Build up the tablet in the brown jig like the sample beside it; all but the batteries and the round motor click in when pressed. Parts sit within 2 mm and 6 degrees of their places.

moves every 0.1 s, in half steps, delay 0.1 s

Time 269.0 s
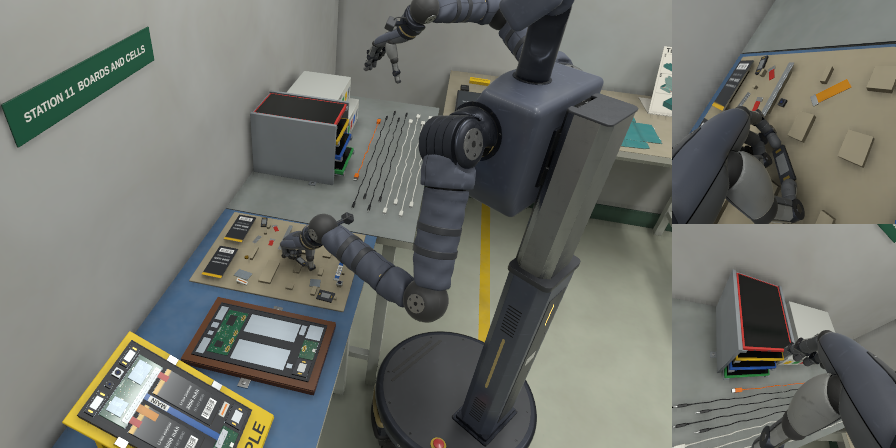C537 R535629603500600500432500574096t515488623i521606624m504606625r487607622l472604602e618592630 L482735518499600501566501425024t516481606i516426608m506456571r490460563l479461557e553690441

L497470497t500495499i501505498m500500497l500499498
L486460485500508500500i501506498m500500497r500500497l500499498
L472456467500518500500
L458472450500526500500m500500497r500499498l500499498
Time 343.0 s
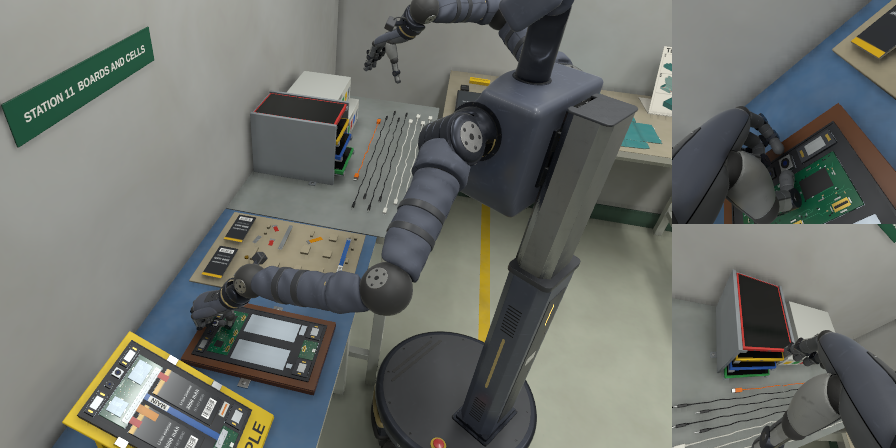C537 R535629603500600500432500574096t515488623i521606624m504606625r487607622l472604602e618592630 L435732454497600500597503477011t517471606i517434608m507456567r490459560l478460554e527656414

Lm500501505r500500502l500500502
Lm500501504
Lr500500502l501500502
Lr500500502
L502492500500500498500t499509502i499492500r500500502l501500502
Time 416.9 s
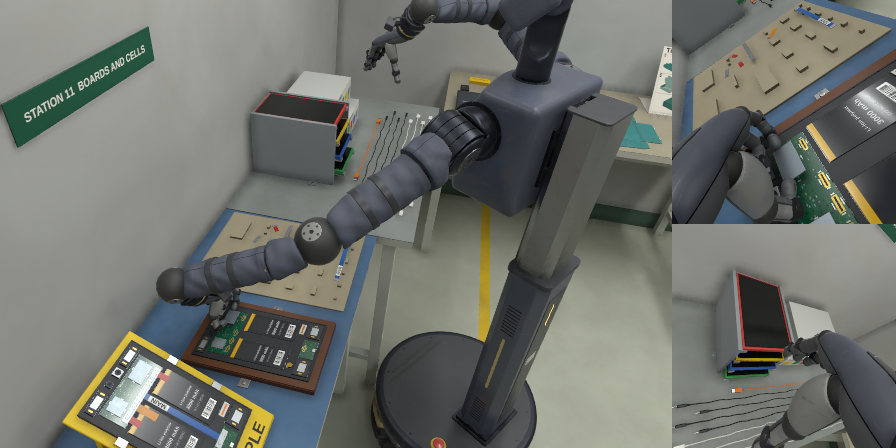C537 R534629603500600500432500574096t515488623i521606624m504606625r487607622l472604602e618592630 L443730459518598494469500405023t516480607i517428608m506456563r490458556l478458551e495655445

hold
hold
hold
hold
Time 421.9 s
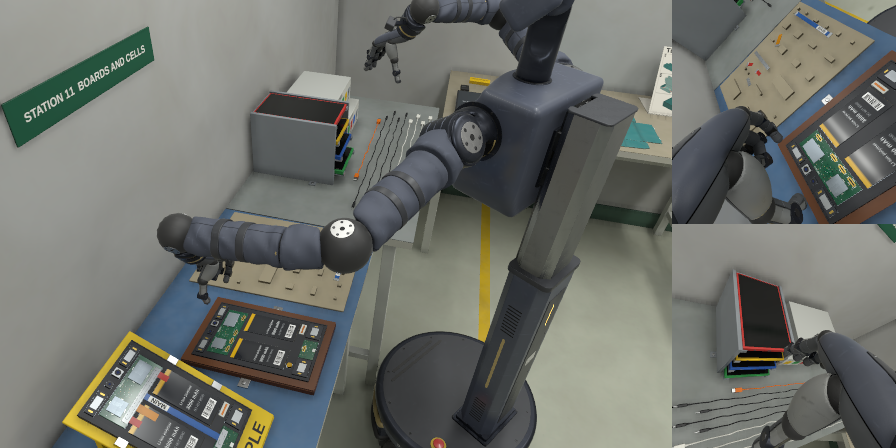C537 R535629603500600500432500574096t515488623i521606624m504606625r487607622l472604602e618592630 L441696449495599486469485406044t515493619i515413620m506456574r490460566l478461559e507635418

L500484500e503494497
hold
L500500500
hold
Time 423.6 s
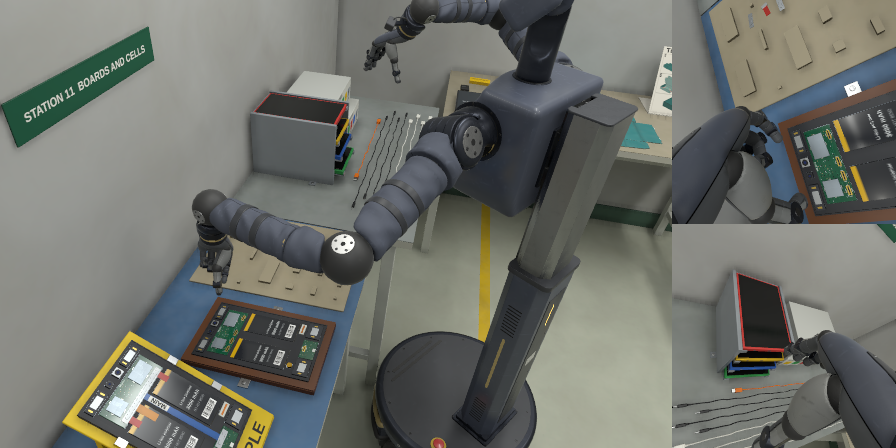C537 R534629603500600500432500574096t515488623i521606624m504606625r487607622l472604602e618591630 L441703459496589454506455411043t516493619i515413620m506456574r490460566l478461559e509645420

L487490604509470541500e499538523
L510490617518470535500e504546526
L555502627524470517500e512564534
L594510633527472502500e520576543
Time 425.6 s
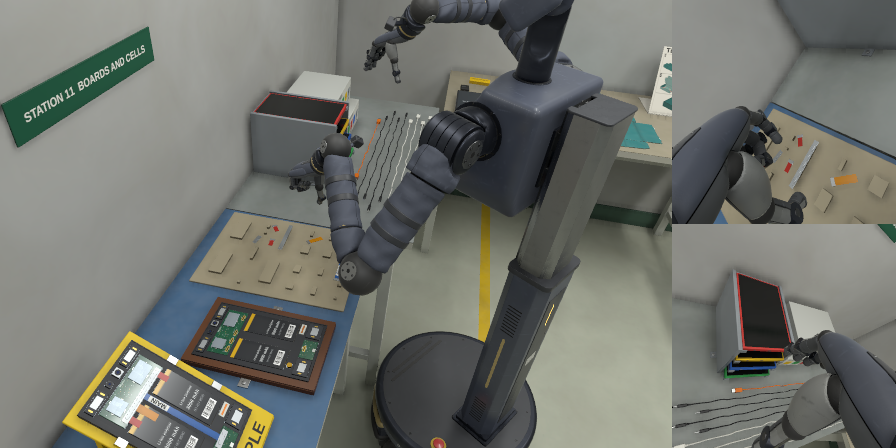C537 R535629603500600500432500574096t515488623i521606624m504606625r487607622l472604602e618592630 L487693539500600500573500432041t515492618i515415618m506456574r490460566l478461559e518683452

L500580498507500494500t501491492i501510496
L500586498507500494500t501493497i501506499
L500588498507498494500t501496499i501505499
L500588498509498494500i500502500
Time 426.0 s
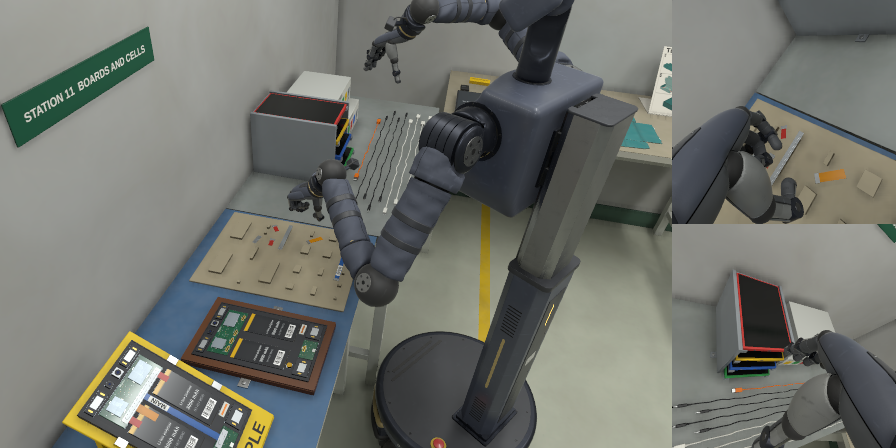C537 R535629603500600500432500574096t515488623i521606624m504606625r487607622l472604602e618592630 L487711538505600505573500432020t516478606i517430608m506456574r490460566l478461559e527685447

L500584498509500496500i500501500
L500568498507500496500t500498500
L500548498t500499500i501502499
L500526500502500500500t500499500i500501500
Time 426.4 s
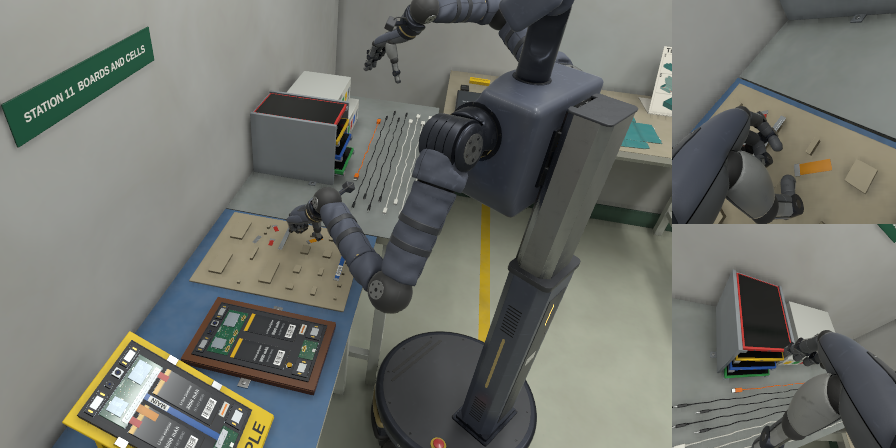C537 R535629603500600500432500574096t515488623i521606624m504606625r487607622l472604602e618592630 L487728538509599510573501432017t517476606i517431608m506456574r490460566l478461559e534687444

Li500499500
Li499499500
Li500499500
L500502500
L500514500
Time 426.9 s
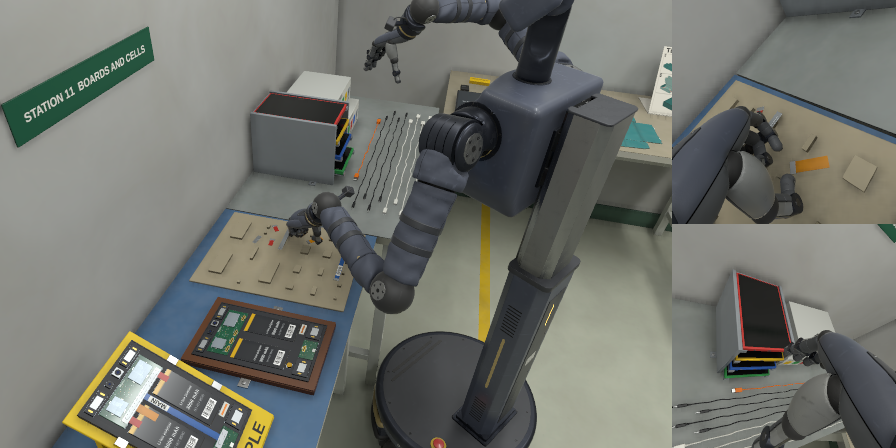C537 R535629603500600500432500574096t515488623i521606624m504606625r487607622l472604602e618592630 L487730538509599511573501432017t517475606i517431607m506456574r490460566l478461559e535688444

L500524500
L500526500
L500522500500502500500
hold
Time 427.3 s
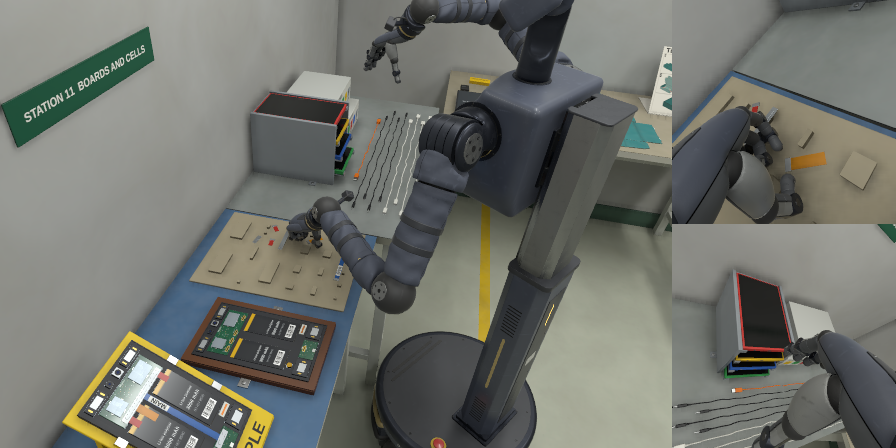C537 R535629603500600500432500574096t515488623i521606624m504606625r487607622l472604602e618592630 L487733538509599511573501432017t517475606i517431607m506456574r490460566l478461559e536688444

L500502500500500500500
L500500500
hold
Lt500496500i500504500
Li500505500
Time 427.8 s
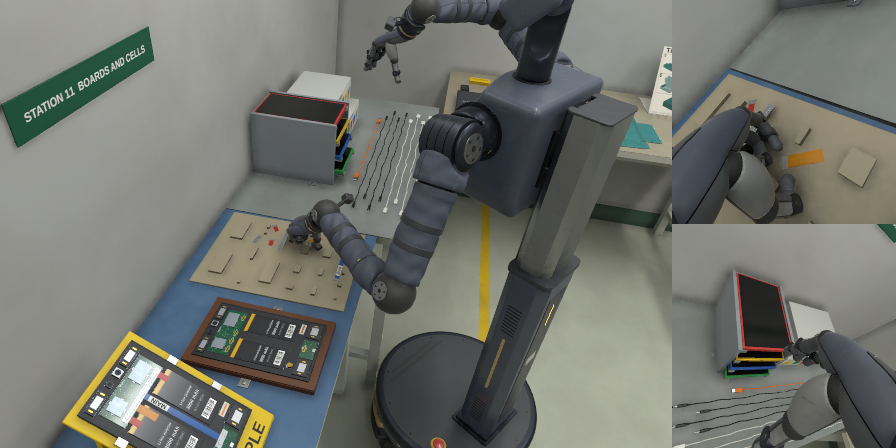C537 R535629603500600500432500574096t515488623i521606624m504606625r487607622l472604602e618592630 L487736538509599511573501432017t517475606i517431607m506456574r490460566l478461559e537688444

Lt500496500
Lt501497500i501505500
Li501505500
Lt500498500i500505500
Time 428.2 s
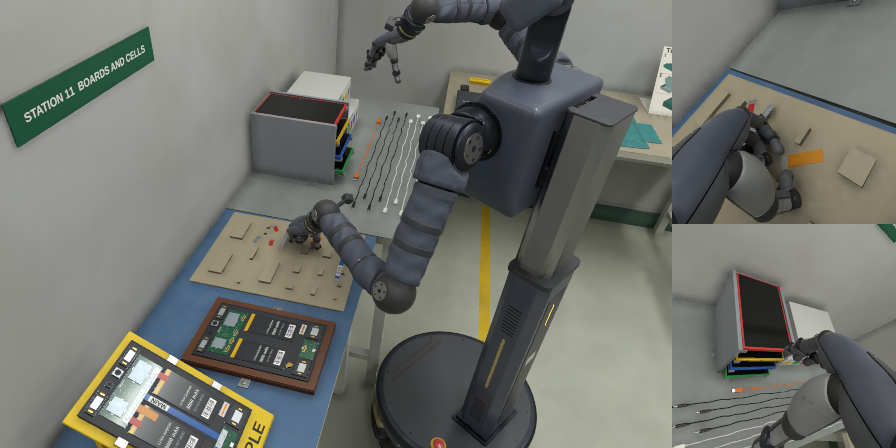C537 R535629603500600500432500574096t515488623i521606624m504606625r487607622l472604602e618592630 L487736538509599511573501432009t517471606i518437608m506456574r490460566l478461559e537688444

Lt500497500i500505500
Lt500497500i501505500
Lt500496500i501505500
Lt500500499i500501499
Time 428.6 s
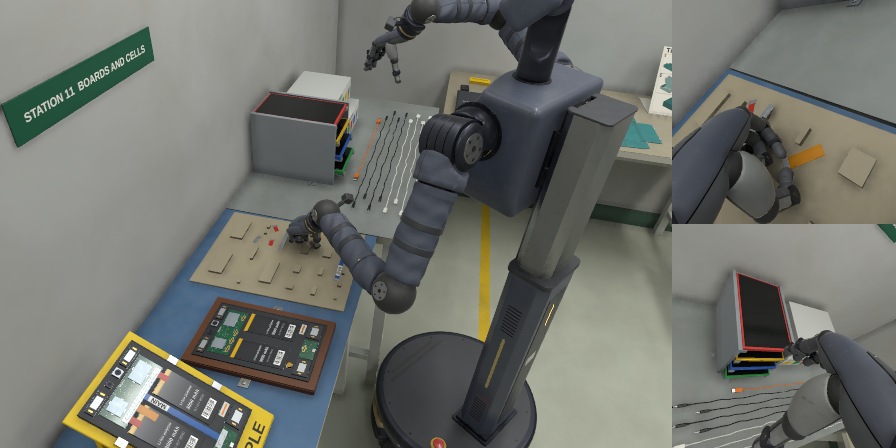C537 R535629603500600500432500574096t515488623i521606624m504606625r487607622l472604602e618592630 L487736538509599511573501432004t518469607i518441608m506456574r490460566l478461559e537688444

Lt500498498i500503497m500500498r500500498l501500498
Lm500500497r500500497
Lt500496499i501504499m500500497r500500497l501500497
Lt500498499m500500497r500500497
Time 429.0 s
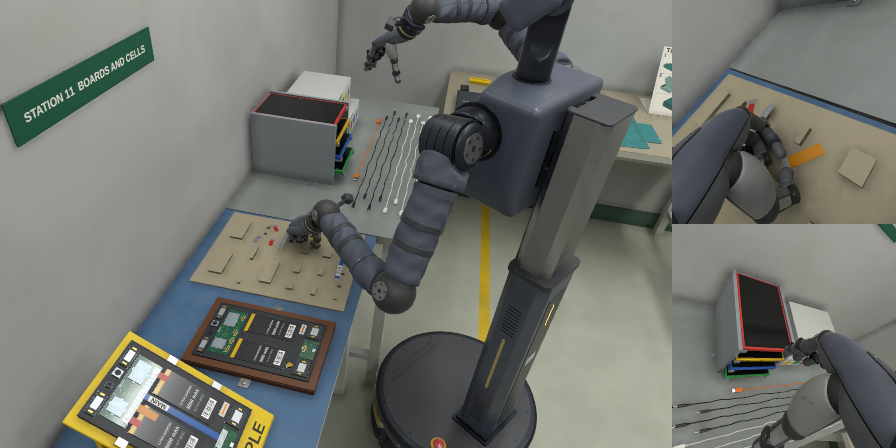C537 R535629603500600500432500574096t515488623i521606624m504606625r487607622l472604602e618592630 L487736538509599511573501432004t518468606i518441608m506456572r490460564l479461558e537688444

Lt500498499m500500497l500500498
Lm500500497r500499498
Ll500499498
L500500500t499497498i500504497r500499498
L500494500m500500499
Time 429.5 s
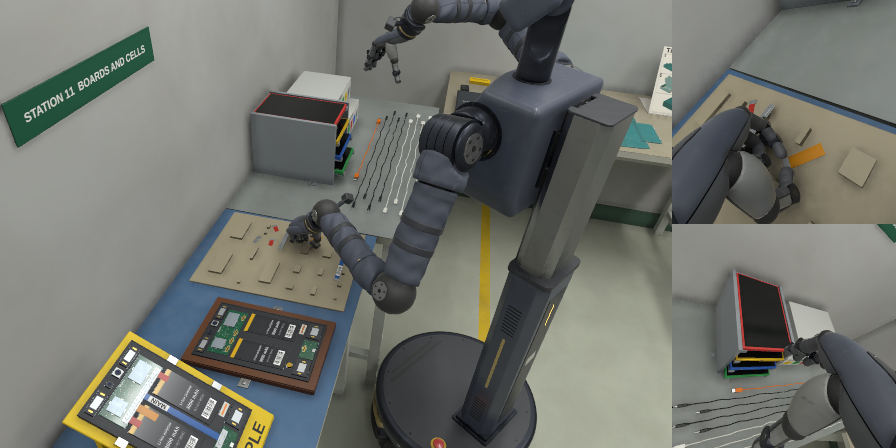C537 R535629603500600500432500574096t515488623i521606624m504606625r487607622l472604602e618592630 L487736538509599511573501432004t518468607i519442609m506456568r490459561l479460555e537688444

L500486500
L498478500t500498498i501505498
L497472497i501504498
L491460477500506500500
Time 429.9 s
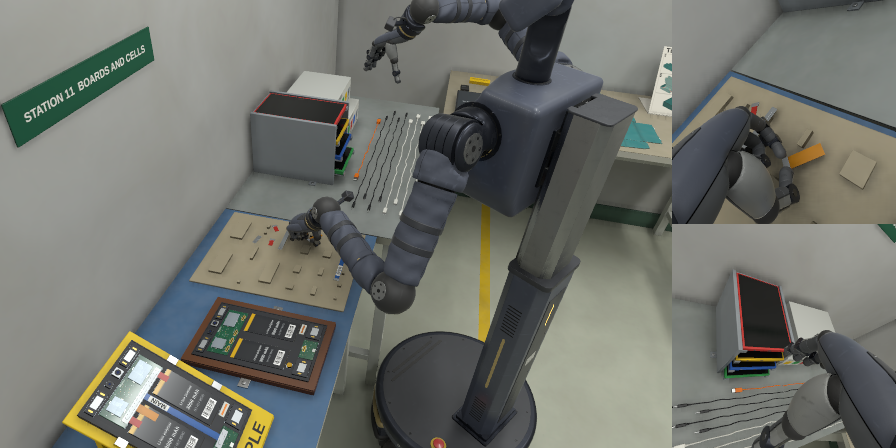C537 R535629603500600500432500574096t515488623i521606624m504606625r487607622l472604602e618592630 L487733538509599511573501432004t518468607i518441608m506456567r490459560l479459554e536688444

L482456455500516500500t500499499m500500501
L471472429500524500500r499500501l500500501
L464492412500528498500
L460500405500530498500
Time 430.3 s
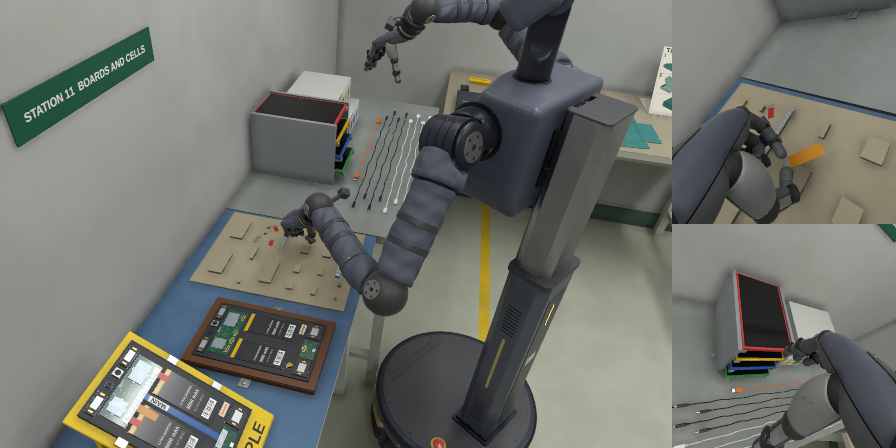C537 R535629603500600500432500574096t515488623i521606624m504606625r487607622l472604602e618592630 L483725529510599510565501424004t518468607i518441608m506456567r490459560l479459554e529679434

L459500403500530500500
L461498402500530500500e471408445
L460498405500530500500e483430463
L460500406502532500500e495458477
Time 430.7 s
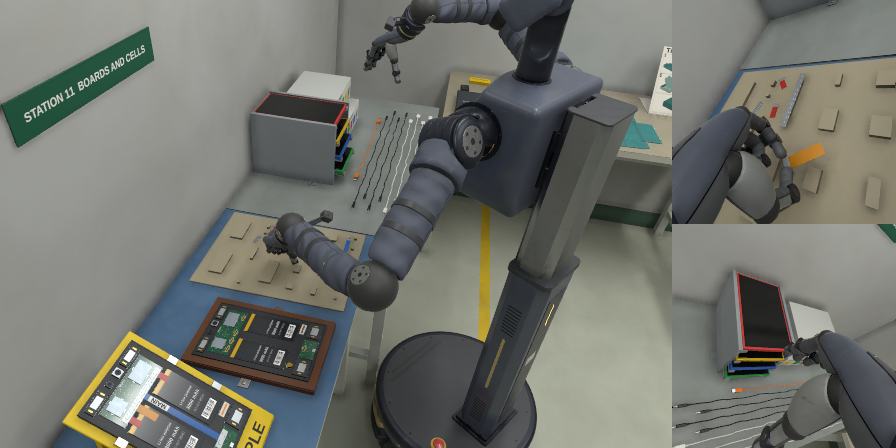C537 R534629603500600500432500573096t515488623i521606624m504606625r487607622l472604602e618592630 L474725508512599507547500412004t518468607i519441608m506456568r490459561l478459555e521658419

L460500405502532498500e502484489
L462500404500532498500
L462500406500532500500
L462500406500532500500t499498498
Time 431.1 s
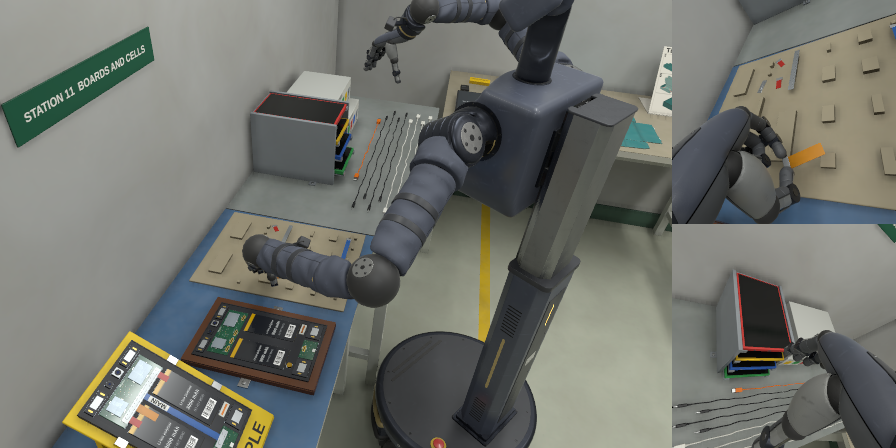C537 R535629603500600500432500574096t515488623i521606624m504606625r487607622l472604602e618592630 L465725487514599505525501403004t518468607i519441608m506456568r490459561l478459555e521653415

L462500404500532500500r500499499
L460500405500532500500m500500499l501500499
L460500405498530500500i501505498
L460500405498530500500r500500499
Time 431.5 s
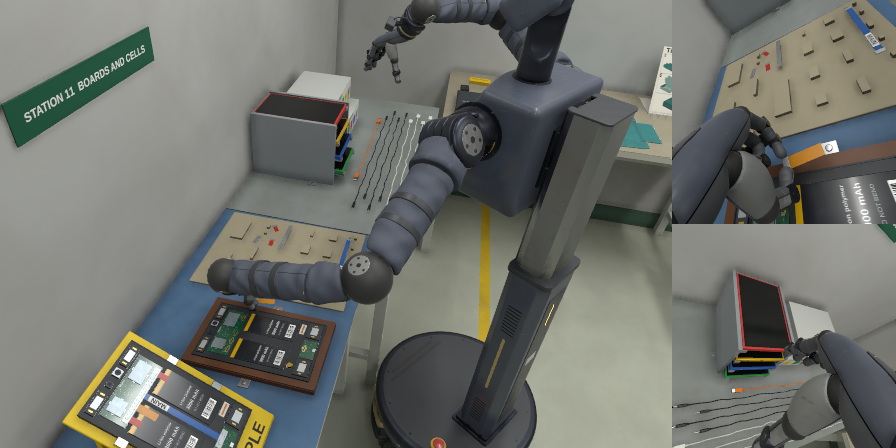C537 R535629603500600500432500574096t515488623i521606624m504606625r487607622l472604602e618592630 L457725466514599502502502400004t518468607i518441608m506456567r490458560l478459555e517653418

L461504408498530500500
L468516423498526500500
L477528444498518500500
L489522472498510500500
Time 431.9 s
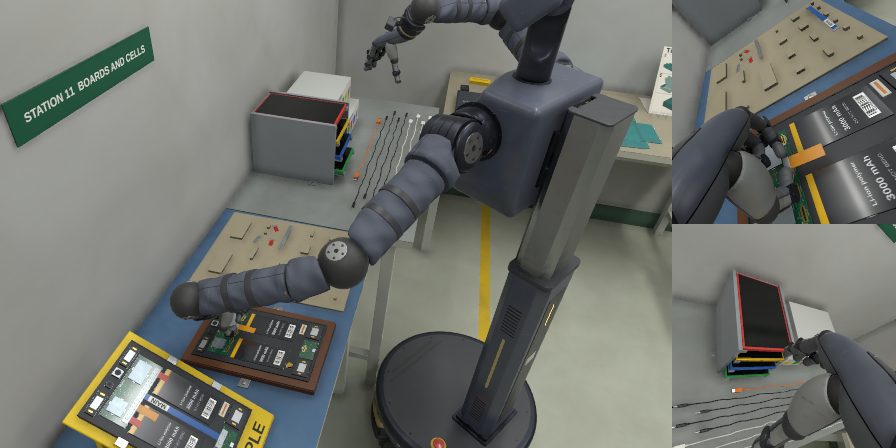C537 R535629603500600500432500574096t515488623i521606624m504606625r487607622l472604602e618592630 L449726449514599500484502401004t518468607i519441609m506456567r490459559l479459554e506653427

hold
L502502498
hold
hold
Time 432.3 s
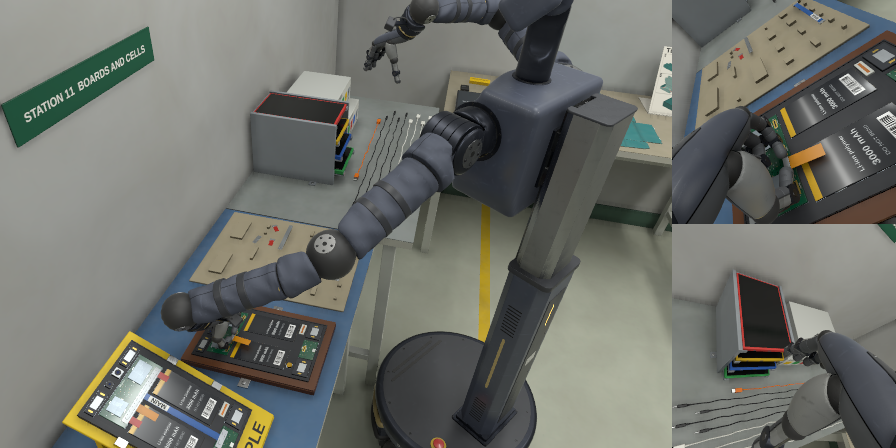C537 R535629603500600500432500574096t515488623i521606624m504606625r487607622l472604602e618592630 L447729443514599499477502403004t518468607i519441609m506456567r490459559l479459554e502654433

hold
hold
L498506502498494500500
L497510503498488500500
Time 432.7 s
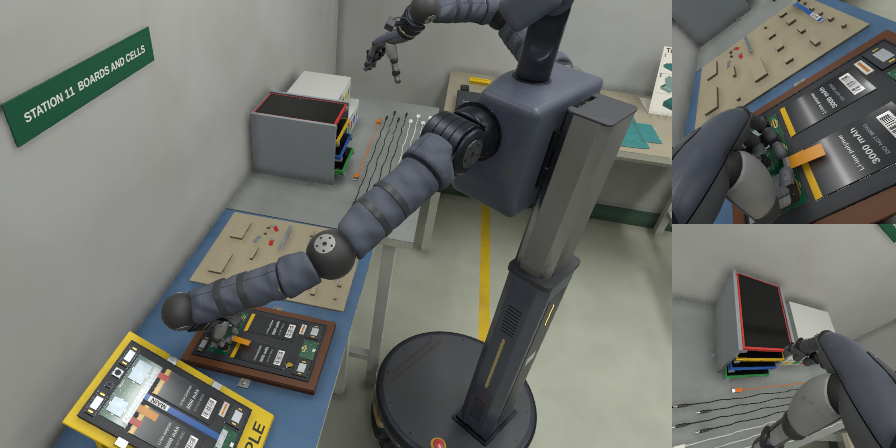C537 R534629603500600500432500574096t515488623i521606624m504606625r487607622l472604602e618592630 L447729443514599498477501403004t518468607i519441609m506456567r490459559l479459554e502654433

L498512502500490500500
L498510500
L500506500
L500502500
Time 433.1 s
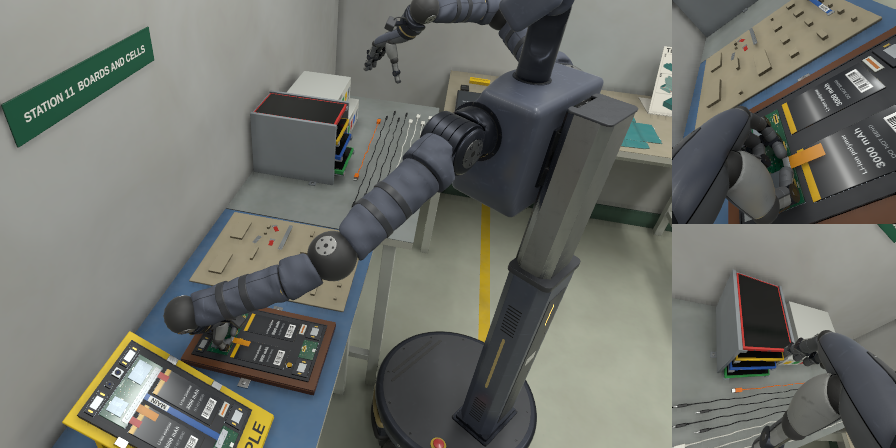C537 R535629603500600500432500574096t515488623i521606624m504606625r487607622l472604602e618592630 L447732444514599499483501401004t518468607i519441609m506456567r490459559l479459554e502655434

hold
hold
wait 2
Lt500499499i500502499
Lt500500501i500501500
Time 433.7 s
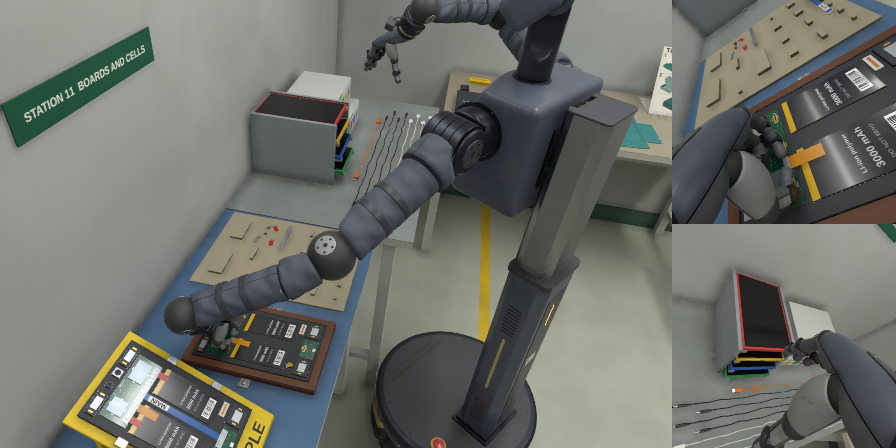C537 R535629603500600500432500573096t515488623i521606624m504606625r487607622l472604602e618592630 L447732444514599498483501401004t518468607i519441609m506456567r490459559l479459554e502655434

Lt500502500i500498500
Lt500503500i500497500
Lt500505500i500495500
Lt500504500i500495500
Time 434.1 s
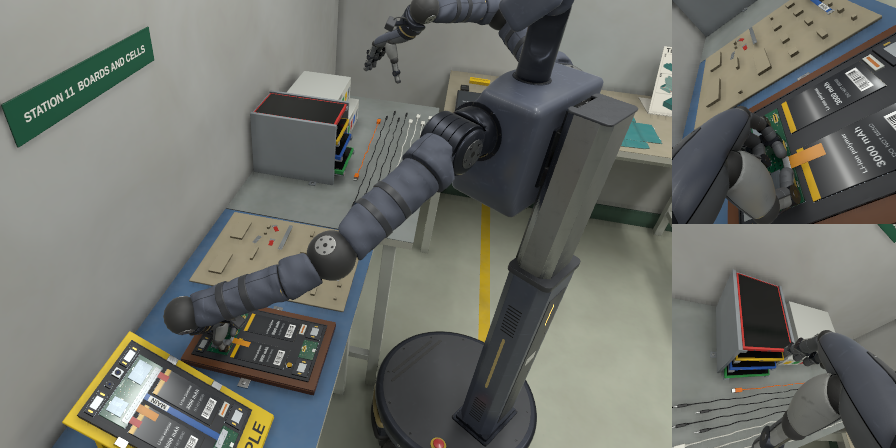C537 R535629603500600500432500574096t515488623i521606624m504606625r487607622l472604602e618592630 L447732444514599498483501401006t518469607i519440608m506456567r490459559l479459554e502655434

Li500496500
hold
hold
hold
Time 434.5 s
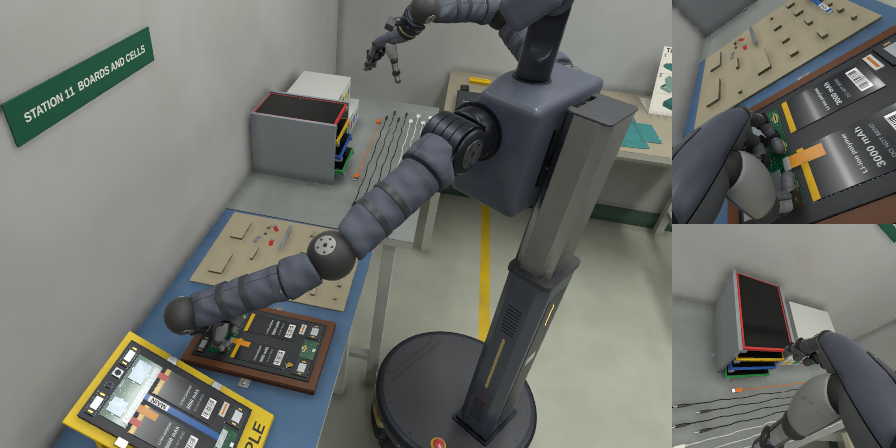C537 R535629603500600500432500574096t515488623i521606624m504606625r487607622l472604602e618592630 L447732444514599498483501401012t518473607i519435608m506456567r490459559l479459554e502655434

L500488498498500502500t498509501i498491500m500500503r500500502l500500502
L501478496495500505500t497516506i497483505m500500505r500501505l500500503
L501482494495500505500t497517512i497480512m500500506
L501490494495500505500t498512510r500501503
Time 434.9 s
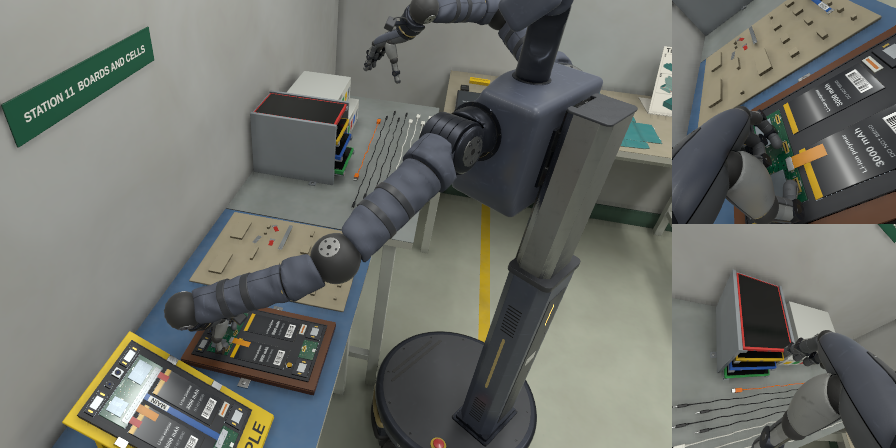C537 R534629603500600500432500573096t515488623i521606624m504606625r487607622l472604602e618592630 L446729443512599496483498401030t516485611i516422612m506456571r490459563l478459556e504653430

L498490490495500507500t498506506r500500502l500500502e511480475
L499486488495500507500m500500501r500500502
L501486485495500505500t500500501m500500501
L498484484495500505500t502500500l500501501
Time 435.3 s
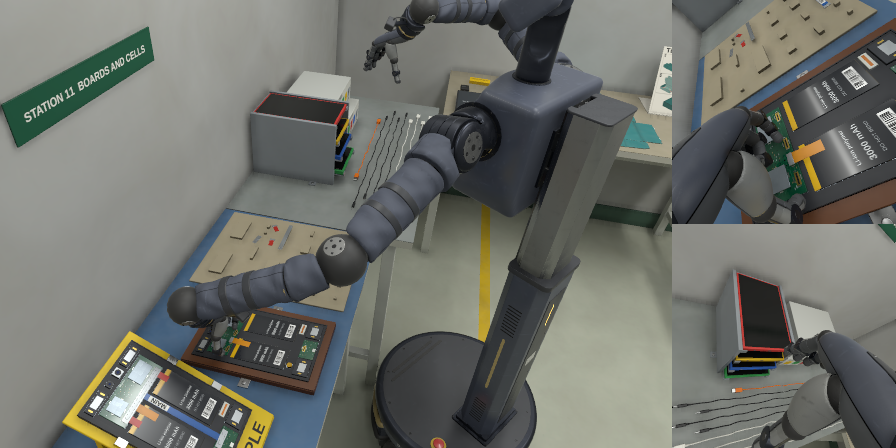C537 R534629603500600500432500574096t515488623i521606624m504606625r487607622l472604602e618592630 L446727441507599492483494402043t514493619i515413620m506456573r490460566l478460558e507650425

L498488484495500507500t501500500
L498492484495500507500
L498496482495502505500
L498498482495502505500
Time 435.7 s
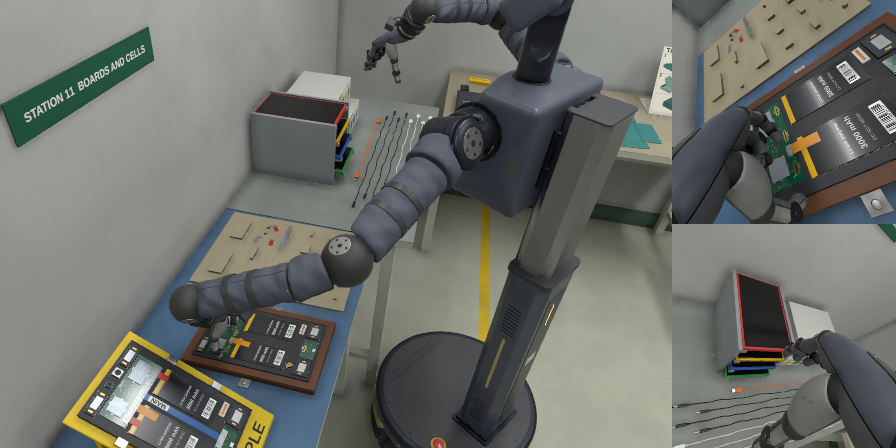C537 R535629603500600500432500574096t515488623i521606624m504606625r487607622l472604602e618592630 L446725437502599489484490402043t515493620i515413620m506456574r490460566l478460559e509647421

L498500484495500507500
L499502486495500507500
L500506492
L501510496
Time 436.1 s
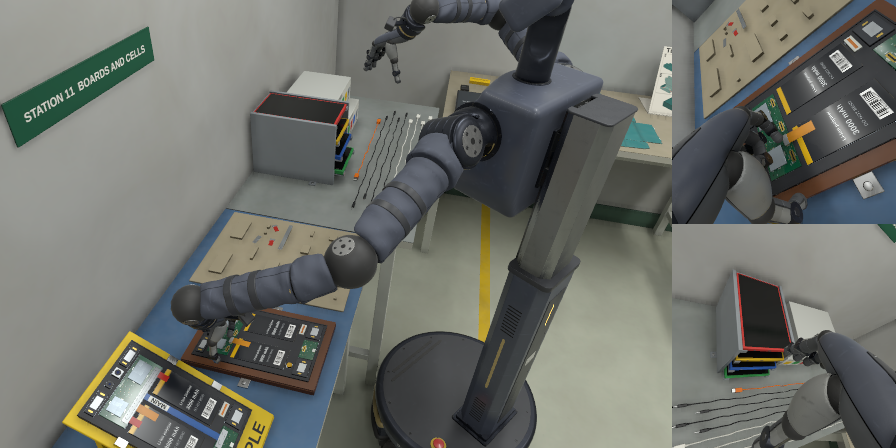C537 R535629603500600500432500574096t515488623i521606624m504606625r487607622l472604602e618592630 L445725433498599486484485402043t515493620i515413620m506456574r490460566l478460559e510645419

L500516500
L500522500
L500524500
L502530498i499499501
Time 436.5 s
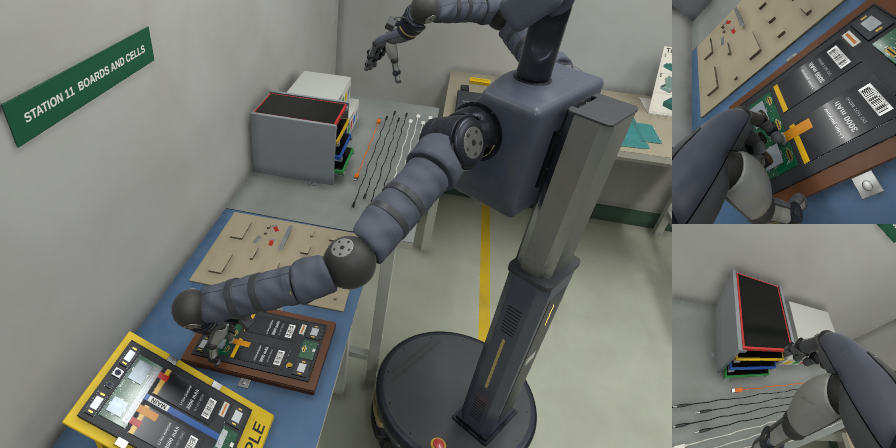C537 R535629603500600500432500573096t515488623i521606624m504606625r487607622l472604602e618592630 L445727434498599487483486402042t515493620i516415619m506456574r490460566l478460559e510647420

Li498497501
L501528494
Li498494502
Li498493503
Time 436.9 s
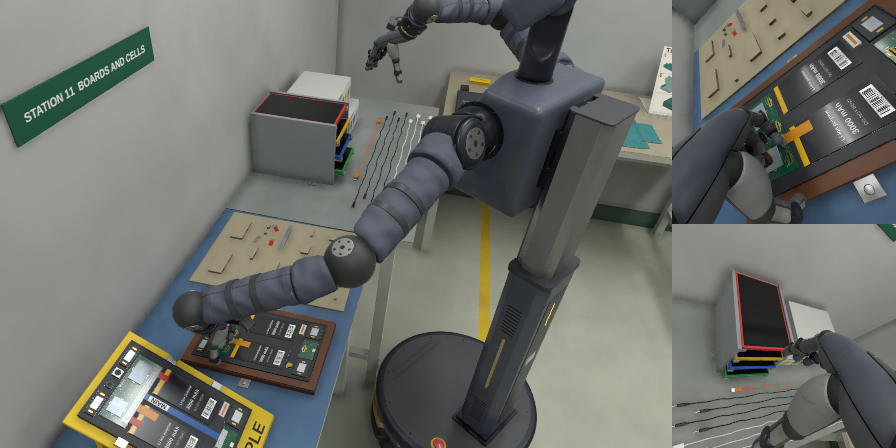C537 R535629603500600500432500574096t515488623i521606624m504606625r487607622l472604602e618592630 L445728434498599488483488402041t515493620i516418618m506456574r490460566l478460559e509649422

L500522492i498492503
L498510492i498491503
L499496494i499491503
L499486496i499491502
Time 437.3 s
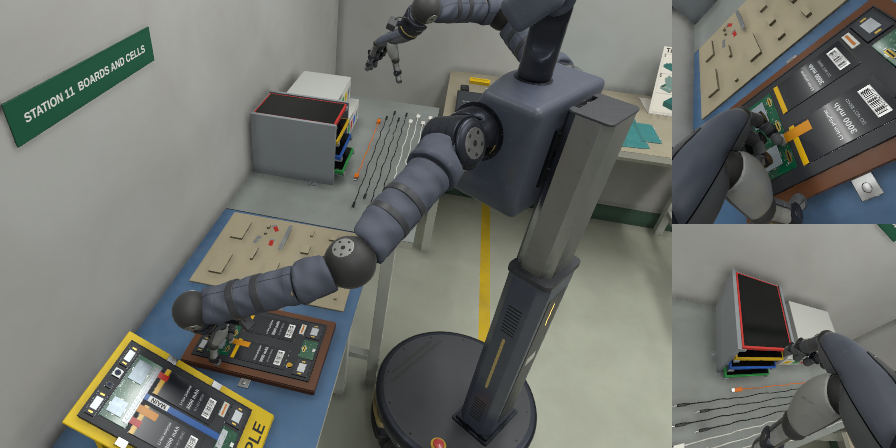C537 R535629603500600500432500573096t515488623i521606624m504606625r487607622l472604602e618592630 L445727434498599488483487402042t515493620i515415621m506456574r490460566l478460559e510648421

L499480504496496501500i500493500
L504474526496486501500i501501499e514476478
L510478553496474501500i501505499e523480474
L514488581498460500500i501505499e531486473
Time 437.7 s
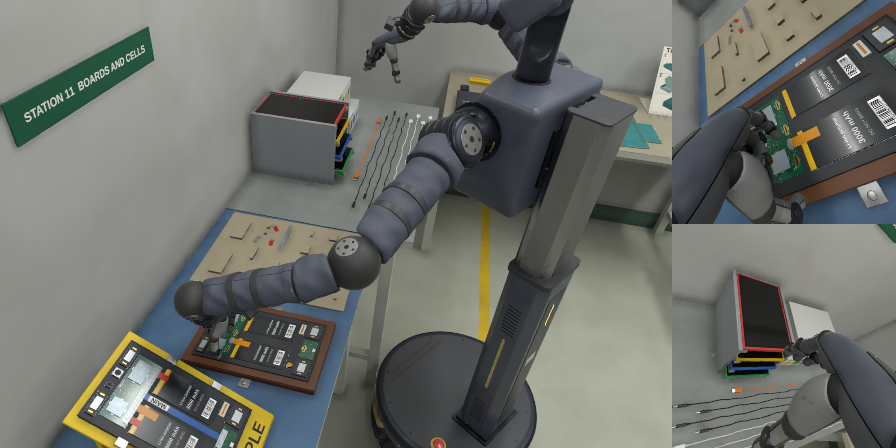C537 R534629603500600500432500574096t515488623i521606624m504606625r487607622l472604602e618592630 L445723437499599485490485402045t515493620i514409621m506456574r490460566l478460559e512644417

L517498601500448500500
L519500609500442498500
L517498613498442500500
L519498612498442500500e498496500
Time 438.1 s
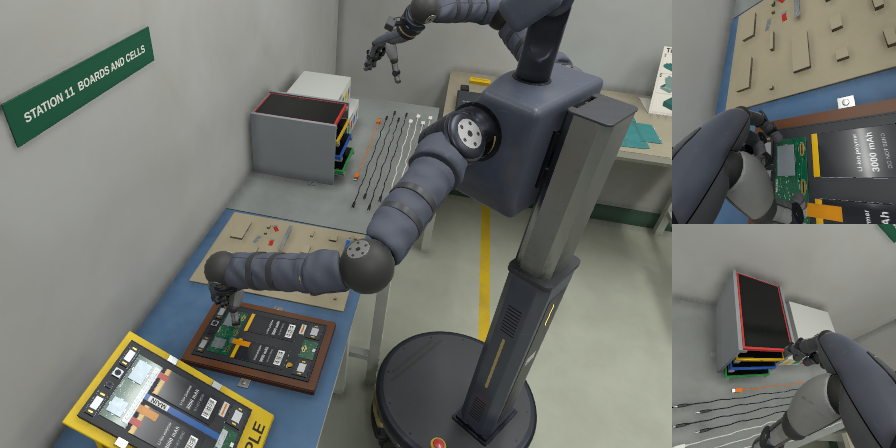C537 R534629603500600500432500574096t515488623i521606624m504606625r487607622l472604602e618592630 L449722458505599484528483405043t515493620i515413620m506456574r490460566l478460559e517642413

L521500612502442500500e500528510
L519500612502442500500e499554523
L517500611500442500500e489556533
L517500611500442500500e482558545
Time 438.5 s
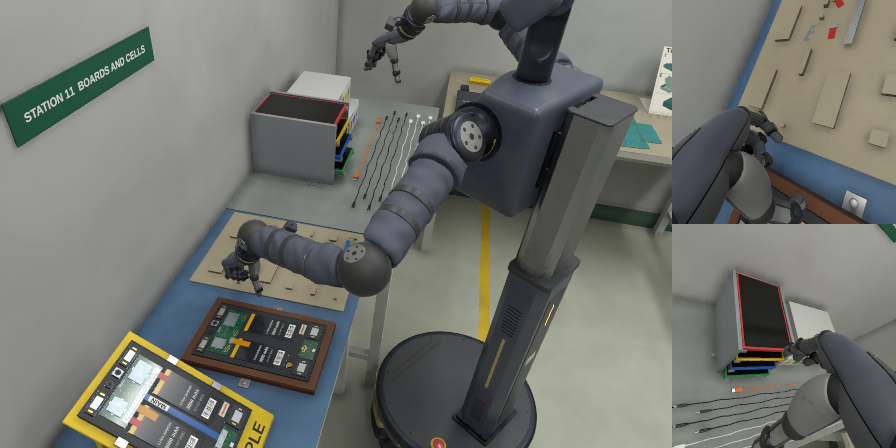C537 R535629603500600500432500574096t515488623i521606624m504606625r487607622l472604602e618592630 L454722483512598487564482425043t515493620i515413620m506456574r490460566l478460559e516646415

L517500609500442500500e483572559
L517500609500440500500e487588577
L517498609500440500500e489596597
L517498611500442500500
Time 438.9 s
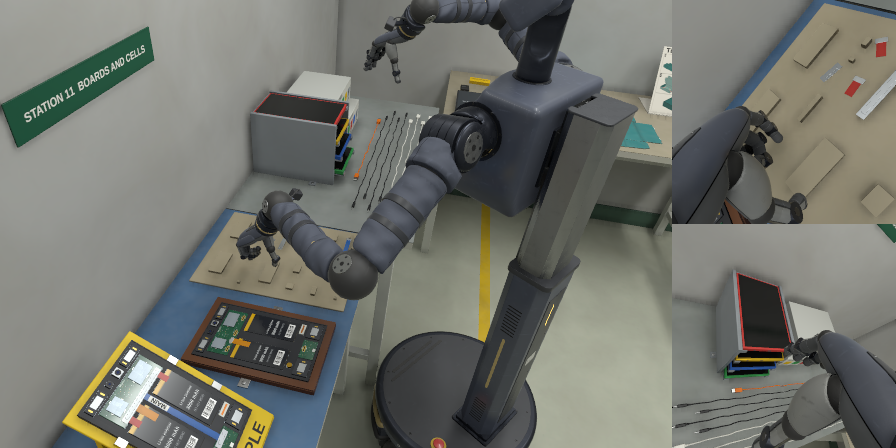C537 R535629603500600500432500574096t515488623i521606624m504606625r487607622l472604602e618592630 L458722507517598492589482459043t515493620i515413620m506456574r490460566l478460559e513661428

L517498611500444500500
L517498611500444498500
L517500609500442498500
L519500609500442500500
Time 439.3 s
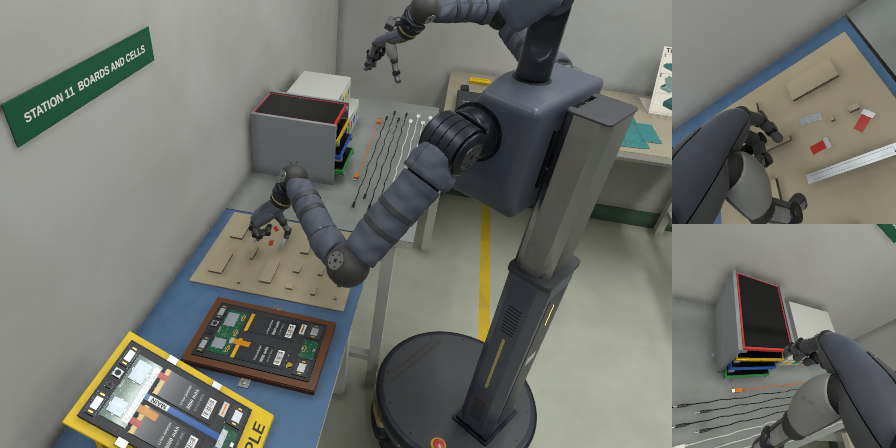C537 R535629603500600500432500574096t515488623i521606624m504606625r487607622l472604602e618592630 L462722531520598500598480500043t515493620i515413620m506456574r490460566l478460559e512679454

L520502606500446500500
L518508586500456500500
L512516561500468500500
L507514531500484500500
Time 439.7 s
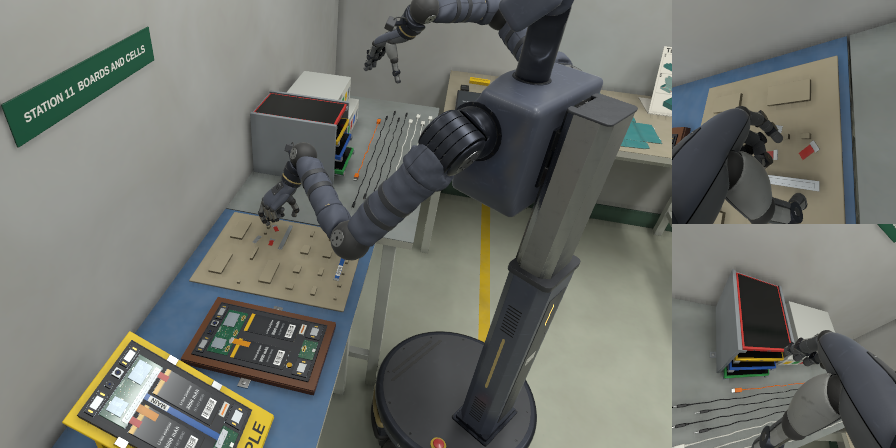C537 R535629603500600500432500574096t515488623i521606624m504606625r487607622l472604602e618592630 L466723552518598507592480535043t515493620i515413620m506456574r490460566l478460559e514685483

hold
L500500498500500500500
L500500498
L500504500
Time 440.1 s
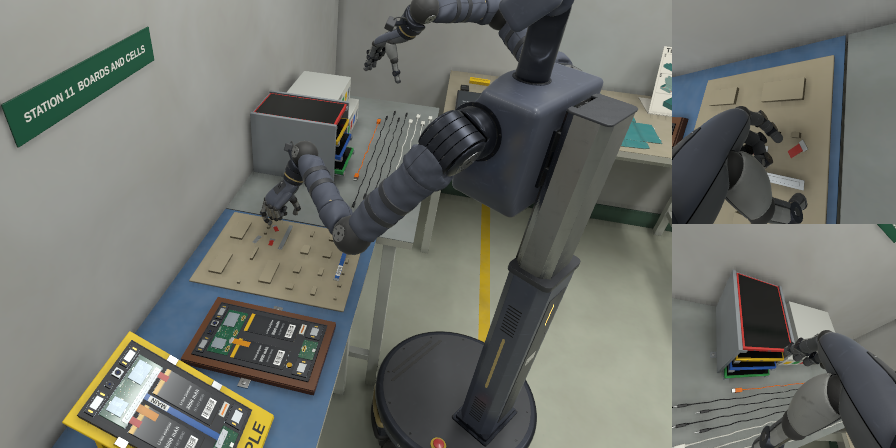C537 R535629603500600500432500573096t515488623i521606624m504606625r487607622l472604602e618592630 L467724554518598508590480539043t515493620i515413620m506456574r490460566l478460559e515686488

L498516500500498500500
L498528498
L500528498
L502520500
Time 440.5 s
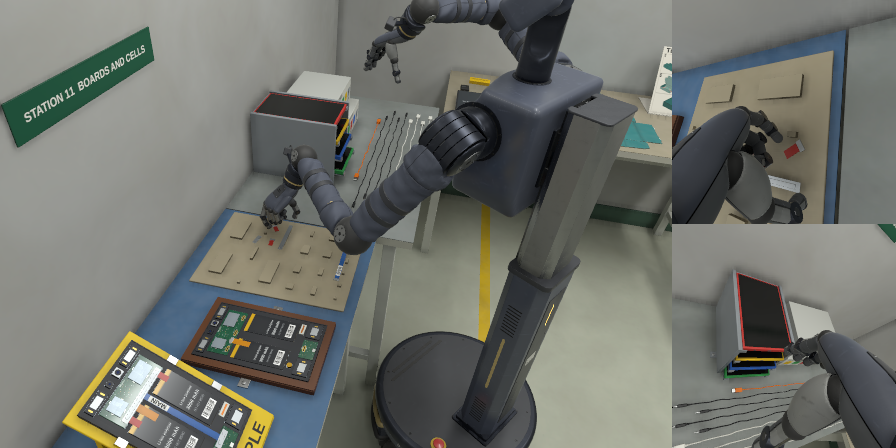C537 R535629603500600500432500574096t515488623i521606624m504606625r487607622l472604602e618592630 L466728554518598508589480540043t515493620i515413620m506456574r490460566l478460559e516686488

L507510503
L512504506
L516502507i500501500
L516502507
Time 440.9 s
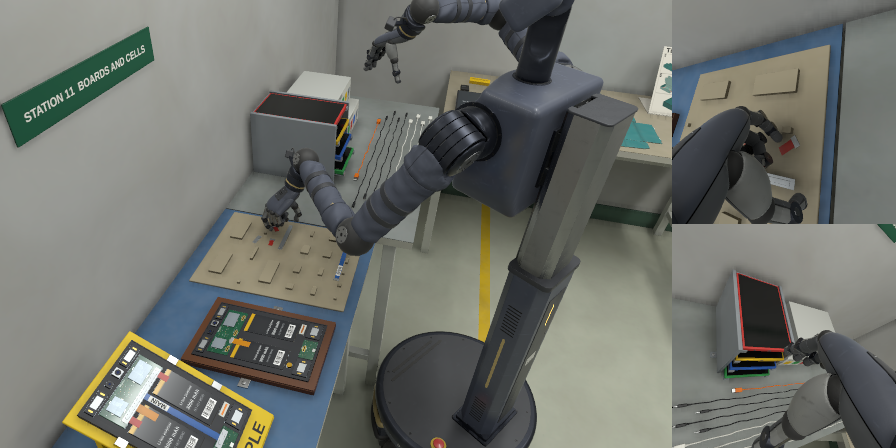C537 R535629603500600500432500574096t515488623i521606624m504606625r487607622l472604602e618592630 L468730555518598508590480540044t515493620i515412620m506456574r490460566l478460559e517687488

L516502507i500502500
L518502506
L518502506i500503500
L516502507e500500500
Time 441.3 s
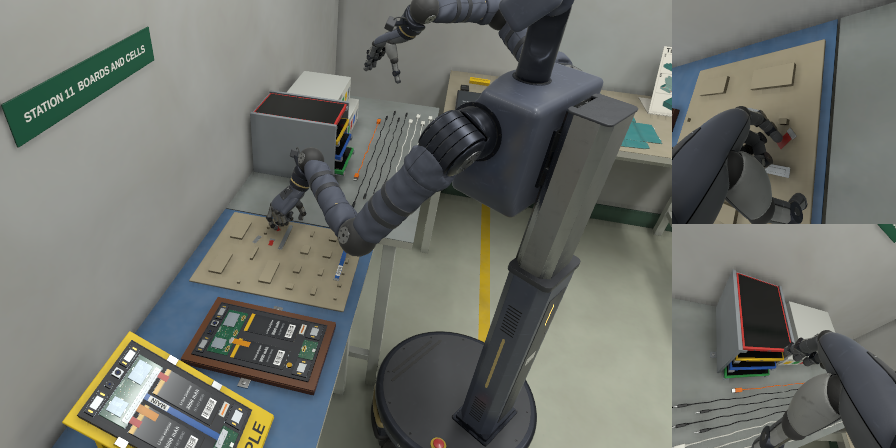C537 R535629603500600500432500574096t515488623i521606624m504606625r487607622l472604602e618592630 L471730556518598508590481540044t515493620i515412620m506456574r490460566l478460559e518688489

hold
L502500502
L498494500
L496484499
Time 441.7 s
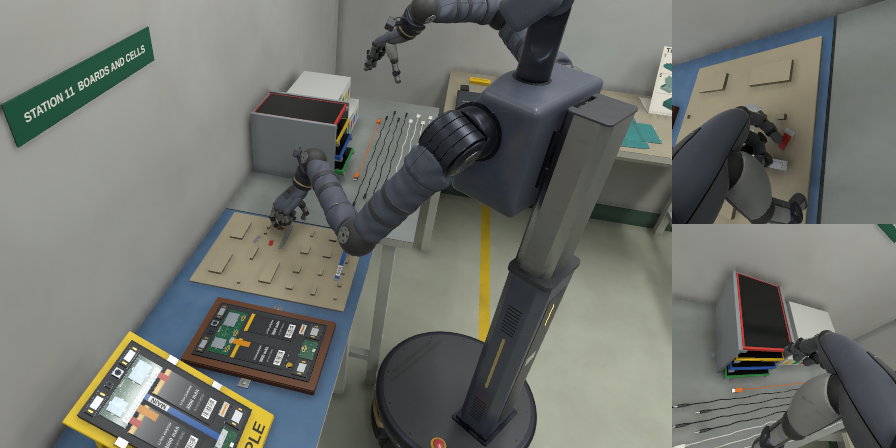C537 R535629603500600500432500574096t515488623i521606624m504606625r487607622l472604602e618592630 L473730557518598508590480540043t515493620i515414620m506456574r490460566l478460559e518688489

L495472497i500499500
L498468498
L500478500
hold
